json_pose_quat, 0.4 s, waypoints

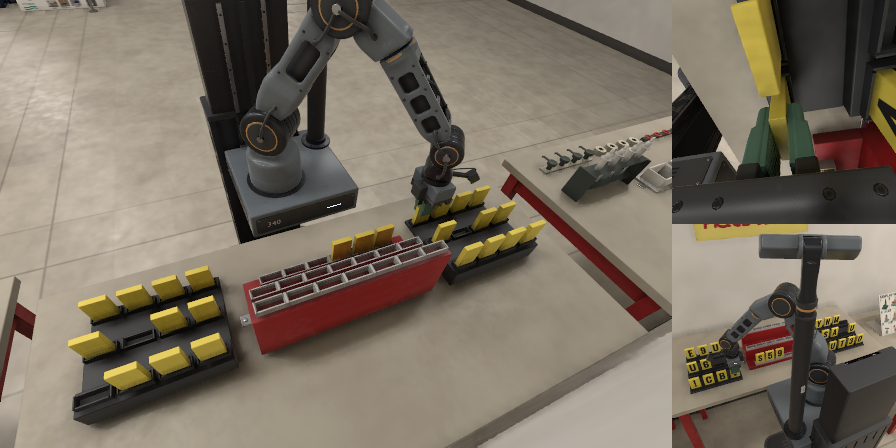R 320 308 67, 1 1 -100, 100 -4 1, 11. Base. Camera 730 -173 658, -57 32 -76, 42 91 6
{"arm": {"position": [0.320, 0.308, 0.067], "rotation": [0.000, -0.720, -0.694, -0.004], "gripper": 0.011}, "base": [0.000, 0.000, 0.000]}

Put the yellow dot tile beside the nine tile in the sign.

{"arm": {"position": [0.320, 0.308, 0.081], "gripper": 0.000}}
